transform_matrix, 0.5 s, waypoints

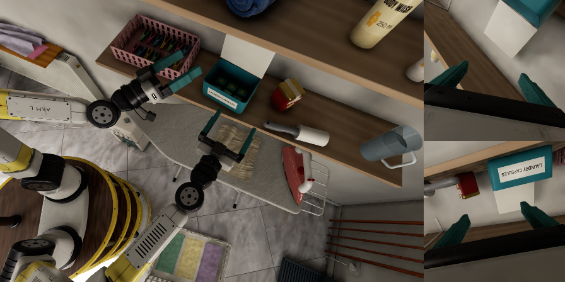R 800 175 113, 60 80 0, -80 60 0, 110. L 665 326 211, 87 46 18, -37 85 -39, 110. Camera 641 -79 645, 14 35 -93, 99 -13 10
right matrix: -0.002 -0.798 0.602 0.800 -0.001 0.602 0.798 0.175 -1.000 0.001 -0.002 0.113; gripper: 0.110
left matrix: 0.326 -0.366 0.872 0.665 -0.272 0.847 0.457 0.326 -0.905 -0.386 0.177 0.211; gripper: 0.110

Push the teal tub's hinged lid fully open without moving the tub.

done
